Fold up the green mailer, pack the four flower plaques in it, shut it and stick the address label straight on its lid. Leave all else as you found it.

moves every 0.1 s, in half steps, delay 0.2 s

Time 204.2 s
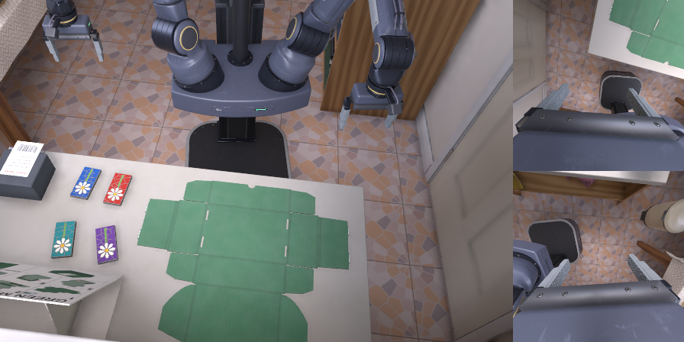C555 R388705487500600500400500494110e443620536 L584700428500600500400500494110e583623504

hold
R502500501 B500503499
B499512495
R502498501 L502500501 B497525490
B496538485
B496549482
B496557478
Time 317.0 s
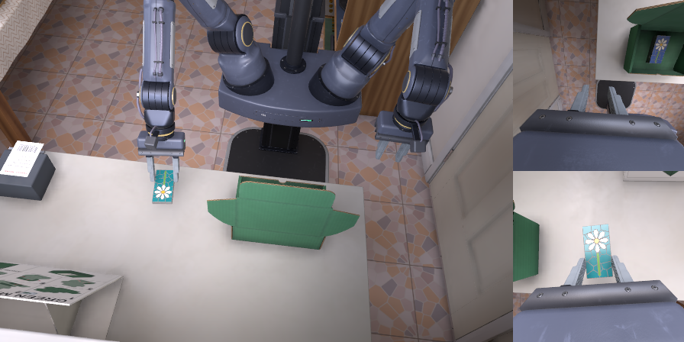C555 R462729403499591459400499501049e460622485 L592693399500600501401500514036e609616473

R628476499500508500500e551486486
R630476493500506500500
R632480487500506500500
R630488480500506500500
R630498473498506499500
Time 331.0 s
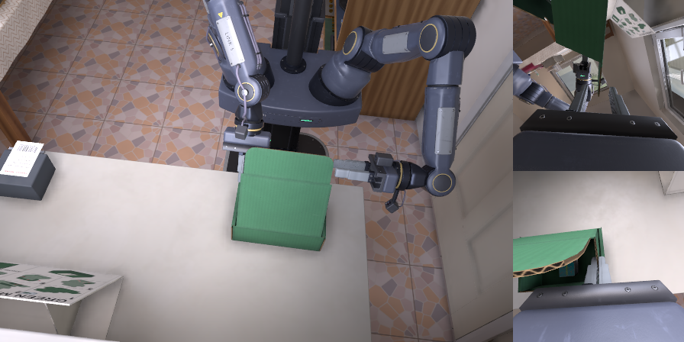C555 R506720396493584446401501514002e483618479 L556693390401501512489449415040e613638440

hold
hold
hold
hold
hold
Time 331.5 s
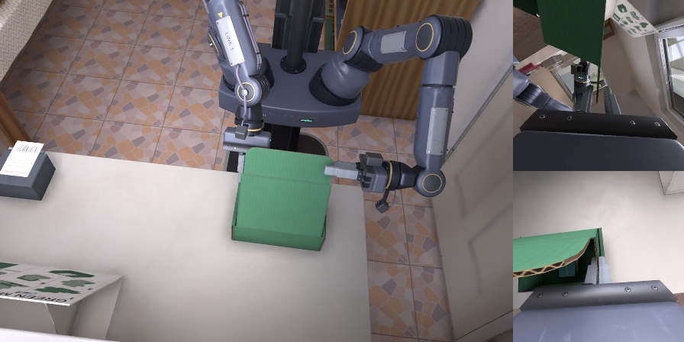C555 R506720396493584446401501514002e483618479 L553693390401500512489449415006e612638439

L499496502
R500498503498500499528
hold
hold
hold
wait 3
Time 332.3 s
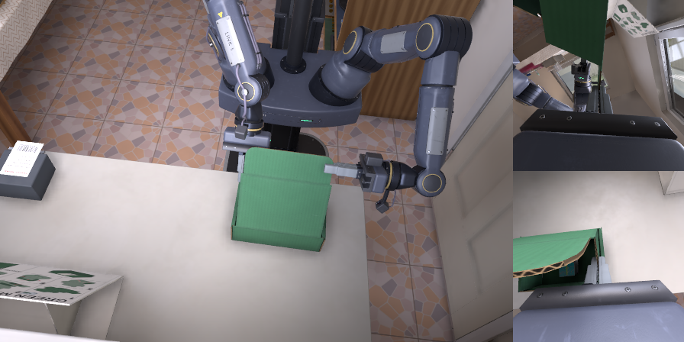C555 R506720396493584446401501515002e483618479 L553693390401501513489449414002e612638439

R499498502
hold
hold
R495488514500500500510
R486462539
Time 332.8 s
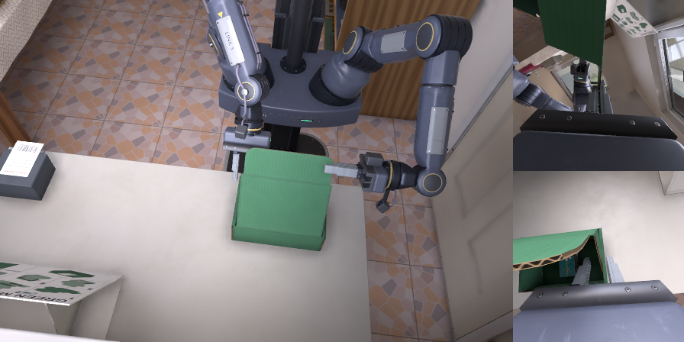C555 R507720396494584446401502514030e483618479 L553693390401501512489449415002e612638440

R466442559502498501500
R434442558503494502500
R415448543505490504540 L500502507489500502500
R418442529508486506540 L501510516464500505500
R441432516510482507540 L502518524441500508500
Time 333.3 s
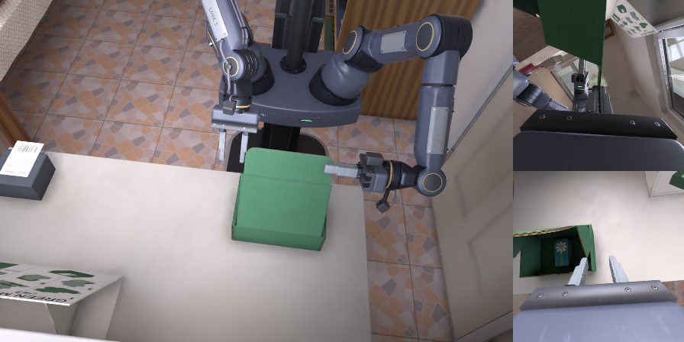C555 R494708408495585447401500511054e471615499 L553693390401501512489447416002e612638440

R472426497512472507540 L501524526430500510500e504504498
R504436481515460504527 L503526522426500509500
R536464469518448499500 L501528518426502509500
R556492462520440493500 L501528516428500509500
R567512458521432488500 L500530513428500509500
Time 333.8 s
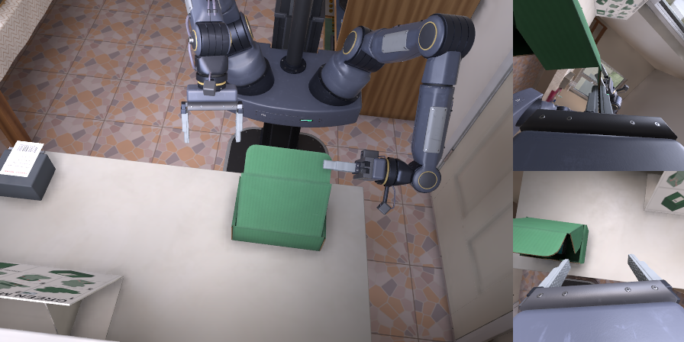C555 R490693406506590457402497481110e468616503 L554699396401501511495409460002e615639440

R572522457521428486500 L501530508428500509500
R575524457522428484500 L501532506428500509500
R575524457524428485500 L500530503428500509500e506522482
R576524455524428485500 L500532500426500509500e504524481
R572526457521430486500 L500528497428500509500e506524482
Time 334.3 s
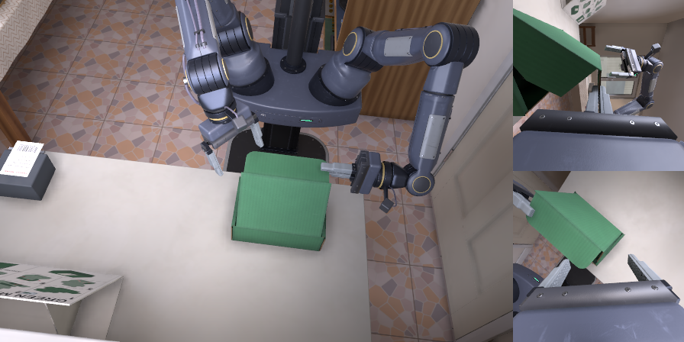C555 R509698394535593491433518428110e470624473 L554707398401500511502403523002e618643437

R570526460521432486500 L499528494430500507500
R566536469520438487500 L500522493438500506500
R550554490514454491500 L500512497465502504500
R535558504509470494500
R515534506 L500500503
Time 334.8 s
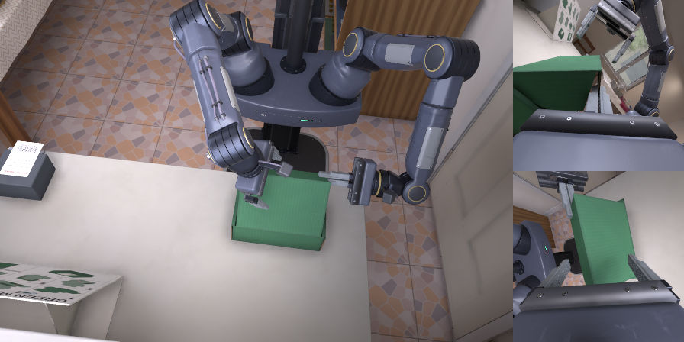C555 R526707385540587529483538409110e480646443 L553713396401500511508428569002e619648434

hold
R498498503498500499500
hold
hold
hold
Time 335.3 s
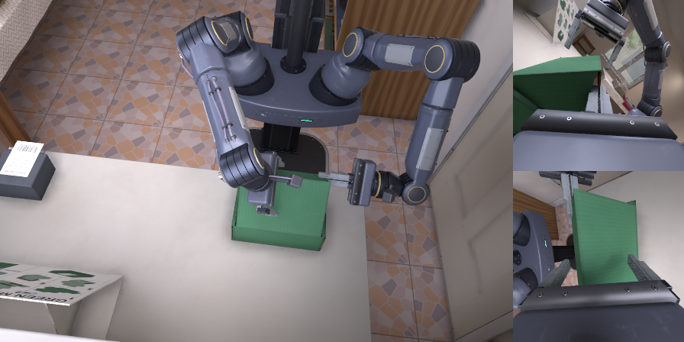C555 R528712386539586533490540409110e481649441 L553713396401500511508428569002e619648433

R501512506502500501500
R503526510504500501500
R502532514504500501500
R502528514502500501494 L500500503498500499512
R500518510
R499508504497500500500
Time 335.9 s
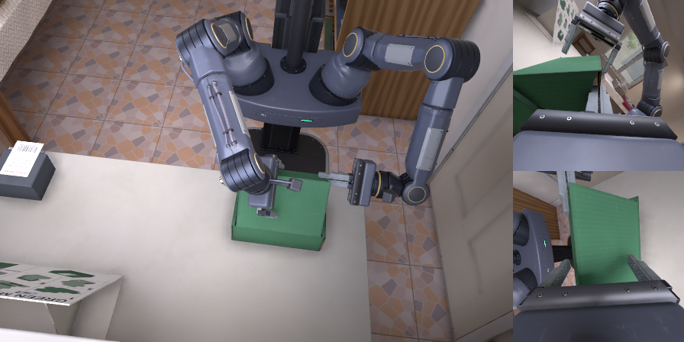C555 R528717388539585535489542410110e481650440 L554713396401500511508428569002e619648434

hold
L504498501
L521500498500500500500
R500502503497500500490 L542500494
R499508504489500502500 L555500494
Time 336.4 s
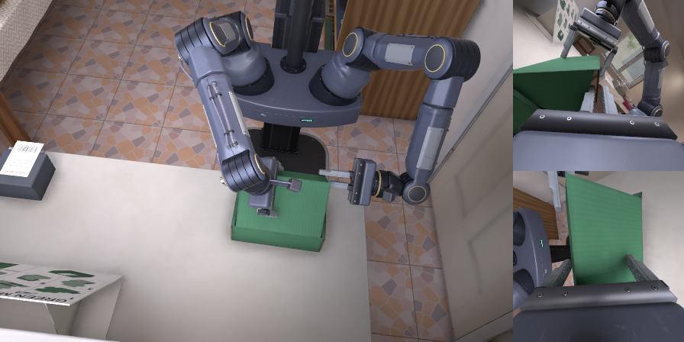C555 R528718388538586534489541409104e481650441 L554713396401500511508428569013e620648434

R492516507482498504492 L560498493502498497516
R486522502479498504500 L558494489510490480500
R481528498480498507497 L554488485519480462500
R479534504476500509500 L549484482524474448500
R495532516470498507500 L534486485525476446500e469426562
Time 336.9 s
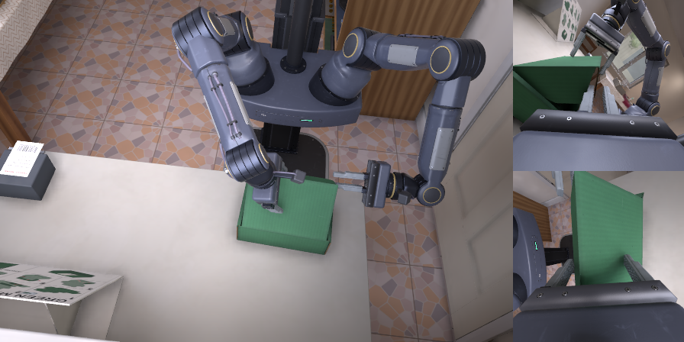C555 R530719388539589523489529405091e478644445 L565713394401508508499425566030e623643439

R497534518465500506500 L531488486525476446500e463434560
R497532518465500506500 L531490486524474448500e464444555
R496528515471500506500 L531490486524474448500
R496524515476500505504 L532488484524476448500
R498520513485500504500 L532488484524476448500
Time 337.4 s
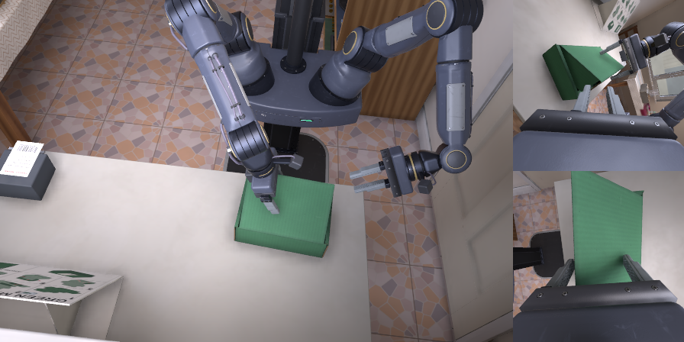C555 R529726391534594497488501401092e475635455 L575710390415552493450425543030e615627454

R499516512492500501500 L530490487522476451500
R499518512494498501500 L518492493514484468500
R498520513496498502500 L507496498
R498524513498500503500 L502500501
R499526514500500503500
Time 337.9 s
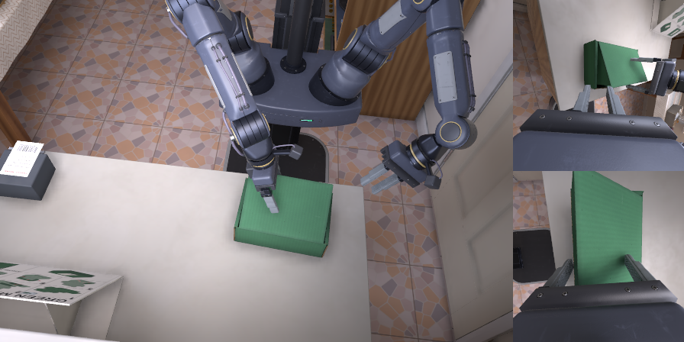C555 R529729393533593484488488401098e475632458 L582708387442581492420444520030e608622459

hold
R499522514506500502511
R499520514507500500500
R500512517
R501496528
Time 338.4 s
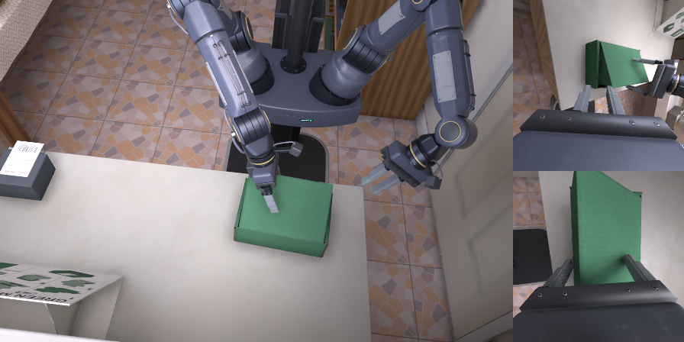C555 R529730393532593480488483402099e475631459 L582708387442581492420444520030e608622459

R504474535507500500500
R508464546511500498500
R510468553514500498500
R511478558518500499500
R512482557518500499500
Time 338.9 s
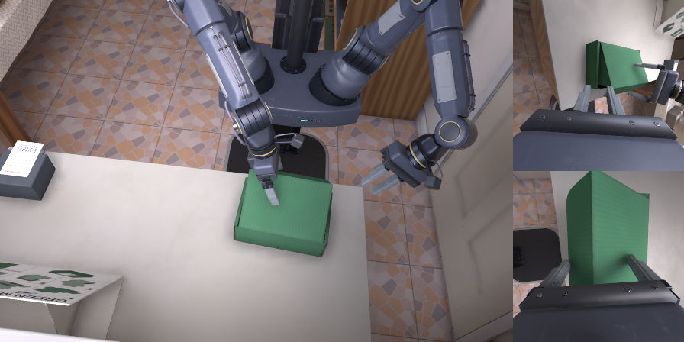C555 R530725401533593486488490401110e474628465 L582708387442581492420444520030e608622459

R508488536512500497500
R504496515
hold
hold
hold
